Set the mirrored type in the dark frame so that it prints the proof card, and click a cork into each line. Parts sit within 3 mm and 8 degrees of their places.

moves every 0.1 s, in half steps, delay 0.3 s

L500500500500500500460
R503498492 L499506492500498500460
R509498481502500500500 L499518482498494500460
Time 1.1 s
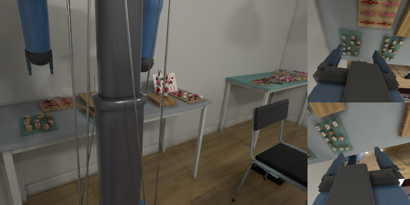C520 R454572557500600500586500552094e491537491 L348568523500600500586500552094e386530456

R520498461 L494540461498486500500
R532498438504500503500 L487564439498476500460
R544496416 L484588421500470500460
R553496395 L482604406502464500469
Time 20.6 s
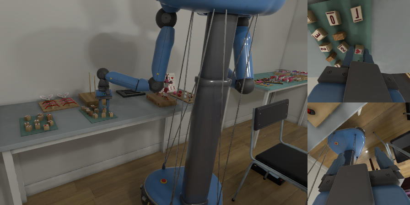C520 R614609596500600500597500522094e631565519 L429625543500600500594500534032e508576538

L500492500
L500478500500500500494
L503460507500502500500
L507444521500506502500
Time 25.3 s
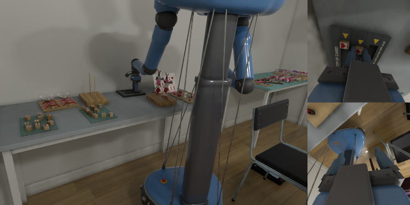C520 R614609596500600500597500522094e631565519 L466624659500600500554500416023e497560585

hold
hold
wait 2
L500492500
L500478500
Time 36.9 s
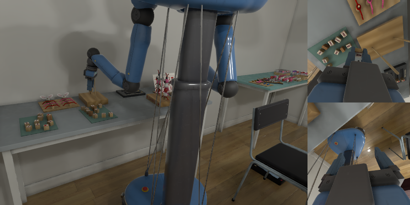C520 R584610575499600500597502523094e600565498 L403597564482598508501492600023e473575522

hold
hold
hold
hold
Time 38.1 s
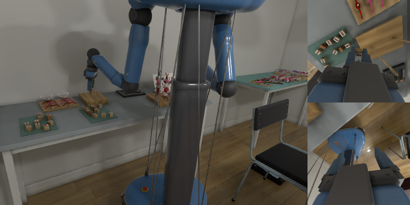C520 R581609574500600500597500523094e599565497 L404598567484598510497490599023e474575522

L584506623504478488500
L582506624502478488500
L579506626500480488500
L577508626496480487500
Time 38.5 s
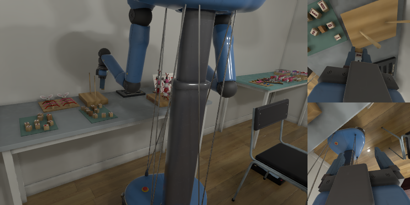C520 R581609574500600500597500523094e599565497 L421599589488599512483486598023e474575528

L578510624490478488500
L578512622487478490500
L573516615489480492500
L566522608493480495500
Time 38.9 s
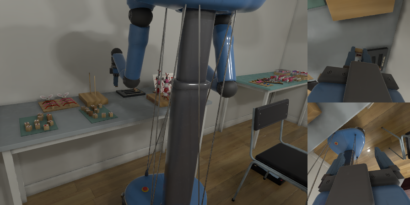C520 R581609574500600500597500523094e599565497 L438601617496600508466491594023e471569547

L556528596498484498500
L544530582502488498500
L531536562502490498500
L521540544502492500500
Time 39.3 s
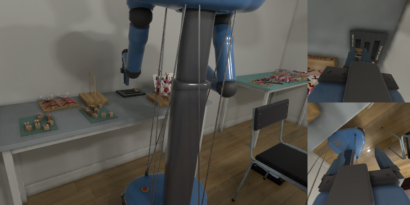C520 R581609574500600500597500523094e599565497 L454606642500600499452501588023e472559568

L512536524
L503526509
L500512502
L498502500
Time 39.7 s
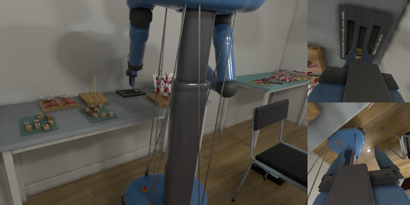C520 R581609574500600500597500523094e599565497 L461614654500600500446500584023e474552576

hold
hold
hold
hold
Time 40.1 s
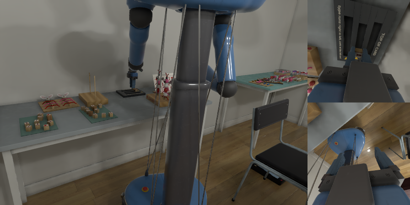C520 R581609574500600500597500523094e599565497 L461617655500600500446500584023e474552576

hold
L502502502
L504504503
L504506503
L502510500
L502516500
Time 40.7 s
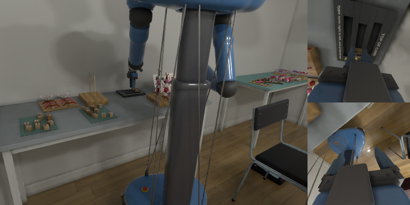C520 R581609574500600500597500523094e599565497 L461617655500600500446500584023e474551577

L502522500
L502522500
L502520500
L504512503
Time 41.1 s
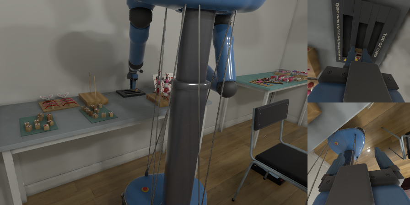C520 R581609574500600500597500523094e599565497 L461621656500600500446500584023e474551577

L506504503
L504500503
hold
hold
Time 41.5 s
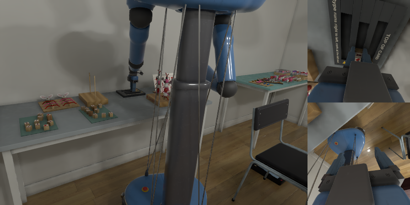C520 R581609574500600500597500523094e599565497 L462624656500600500446500584023e474550578

L500500500500500500510
L500500500500498500509
hold
hold
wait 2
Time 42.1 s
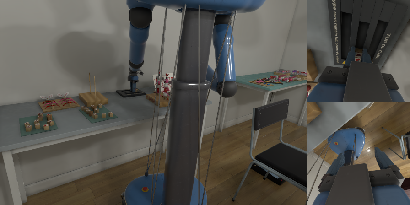C520 R581609574500600500597500523094e599565497 L462624656500600500446500584025e474550578

L500492500
L500478500
L497464491
L490450476
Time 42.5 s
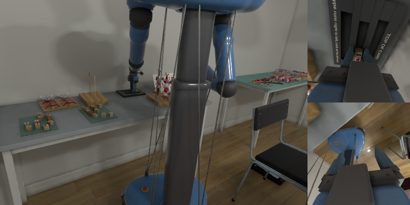C520 R581609574500600500597500523094e599565497 L462623656500600500446500584032e474550578

L476446450500496500500
L460452417500490498500
L448464391498488498500
L440474377500488500500
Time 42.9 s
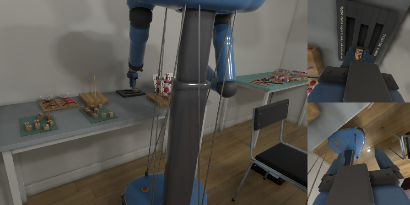C520 R581609574500600500597500523094e599565497 L460613651500600501445499583032e474556571

L435482374502486502500
L430488376506486503500
L428494375507486505500
L426498375505484505500
